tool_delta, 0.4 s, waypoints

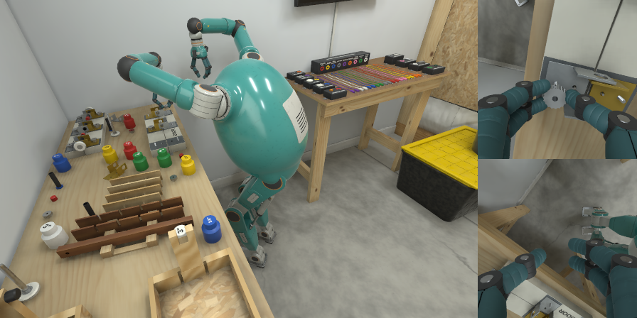R -226 382 1349, -1 100 0, 92 0 -40, 25, tips 0 -22 145, 12 20 147, -12 20 147. L -436 502 1263, 0 100 0, -84 0 -54, 16, tips 0 16 145, 12 -16 146, -12 -18 146. Base. Camera 1443, -4 57 82, 100 7 0

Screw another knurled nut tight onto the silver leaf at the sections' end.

R500500500500500500499t500500500i500500500m500500500 L500501505500500498485t500491497i500507498m500508498 B500500500
